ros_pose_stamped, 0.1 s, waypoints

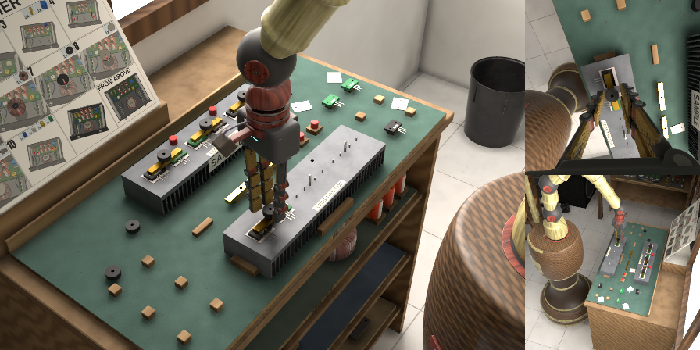R 389 -269 106, -1 1 -100, 40 -92 -1, 31. Base. Camera 616 502 890, -20 -72 -67, -96 28 -2
pose: {position: {x: 0.3891, y: -0.2692, z: 0.1062}, orientation: {x: -0.979, y: -0.204, z: 0.002, w: 0.003}}
gripper: {position: 0.0306}
base: {forward: 0.0000, left: 0.0000, turn_left: 0.000}

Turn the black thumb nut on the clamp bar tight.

pose: {position: {x: 0.3893, y: -0.2689, z: 0.1061}, orientation: {x: -0.895, y: -0.446, z: -0.002, w: 0.004}}
